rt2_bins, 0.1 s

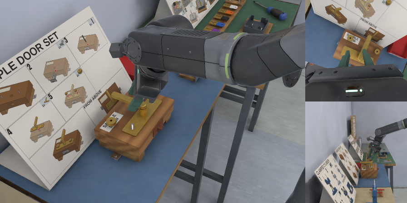R 520 190 153, 31 28 -91, 92 -32 22, 38. Base. Camera -51 343 688, 69 -25 -68, -34 -94 0

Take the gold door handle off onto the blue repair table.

0 128 124 128 140 128 114 166 128 128 128
